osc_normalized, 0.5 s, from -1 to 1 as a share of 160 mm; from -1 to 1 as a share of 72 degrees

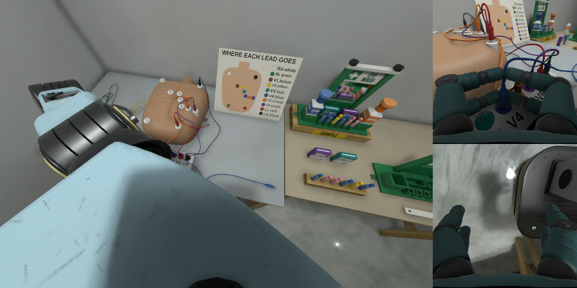R -52 -290 510, -5 0 -100, -5 100 0, 112, tips 19 -66 131, 19 66 131, -19 66 131, -19 -66 131. L 172 410 864, 98 -21 -8, -21 -98 -1, 0, tips 19 7 109, 19 -8 109, -19 -13 109, -19 9 108. Base. Head 40 62. Camera 98 42 1441, 36 30 -88, 64 -77 0

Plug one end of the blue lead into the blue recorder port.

[0.000, -0.002, -0.001, 0.000, 0.000, 0.000, -1.00, 0.000, 0.000, 0.000, 0.000, 0.000, 0.000, 0.000, 0.000, 0.000, 0.000, 0.000, 0.000, -0.002, -0.003, -0.052, 0.000, 0.000, 0.000, 1.00, 0.000, 0.000, 0.000, 0.000, 0.000, 0.000, 0.000, 0.000, 0.000, 0.000, 0.000, 0.000, 0.000, 0.000, 0.000, 0.000, 0.000]
